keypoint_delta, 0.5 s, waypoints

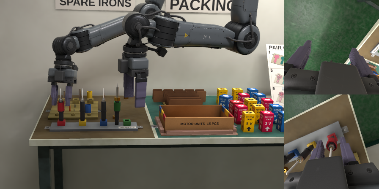R -284 432 1403, -4 96 -27, -99 0 12, 40. L -14 322 1113, 0 100 0, -33 0 94, 94. Base. Camera 528, 1 27 96, 100 -3 0

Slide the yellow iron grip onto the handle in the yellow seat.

R503431511497500499497500504 L500500500
